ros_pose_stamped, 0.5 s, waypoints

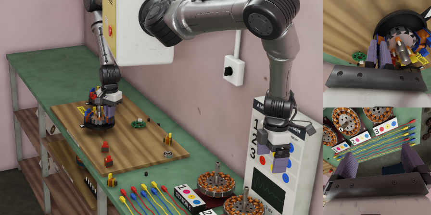R 301 -447 1135, 0 0 -100, 0 -100 0, 94. L -28 377 920, 0 0 -100, -69 73 0, 7. Base. Camera -350 -1648 1893, 24 88 -42, 97 -24 4
right_pose: {position: {x: 0.3013, y: -0.4466, z: 1.1346}, orientation: {x: -1.000, y: 0.000, z: 0.000, w: 0.000}}
right_gripper: {position: 0.0940}
left_pose: {position: {x: -0.0277, y: 0.3767, z: 0.9204}, orientation: {x: 0.370, y: -0.929, z: 0.001, w: 0.001}}
left_gripper: {position: 0.0074}
base: {forward: 0.0000, left: 0.0000, turn_left: 0.000}

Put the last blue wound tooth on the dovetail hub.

left_pose: {position: {x: -0.0280, y: 0.3768, z: 0.9086}, orientation: {x: 0.370, y: -0.929, z: -0.002, w: 0.001}}
left_gripper: {position: 0.0000}
